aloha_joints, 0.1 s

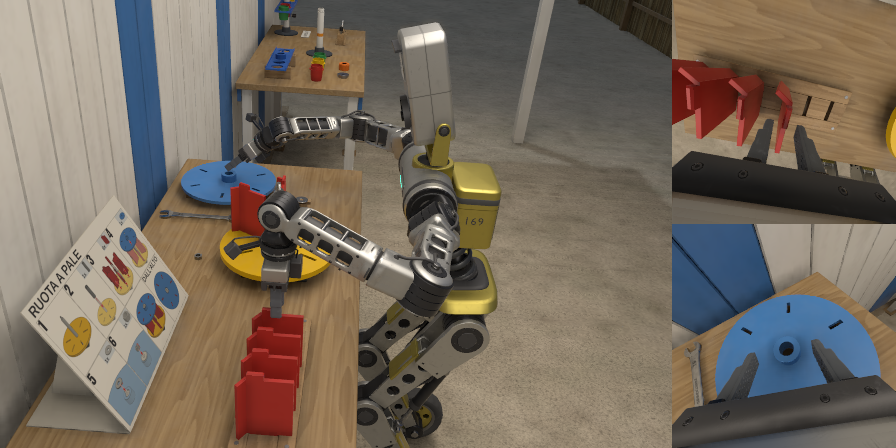R joints 73 59 -69 98 -139 72 61, 599 -361 950, 70 -25 -67, -34 -94 0, 74. L joints 135 81 -115 99 -80 109 18, 367 450 1022, 0 0 -100, 0 -100 0, 30. Torso joints 341. Base. Camera 251 1418 1766, 1 -87 -50, -100 -5 6
[2.360, 1.412, -2.002, 1.719, -1.401, 1.896, 0.307, 0.27, 1.278, 1.022, -1.198, 1.716, -2.421, 1.265, 1.071, 0.68, 0.341, 0.000, 0.000, 0.000]

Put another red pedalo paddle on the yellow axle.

[2.304, 1.449, -2.019, 1.762, -1.435, 1.828, 0.309, 0.27, 1.278, 1.022, -1.198, 1.716, -2.421, 1.265, 1.071, 0.68, 0.341, 0.000, 0.000, 0.000]
